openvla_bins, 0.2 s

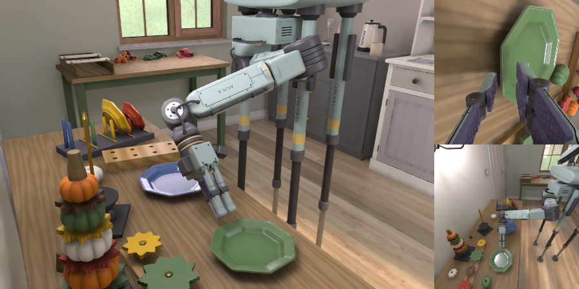R 8 143 817, 43 87 -25, 43 -44 -79, 22. Base. Camera 499, 0 -92 -38

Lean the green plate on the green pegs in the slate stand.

132 138 127 128 128 128 47 128 128 128
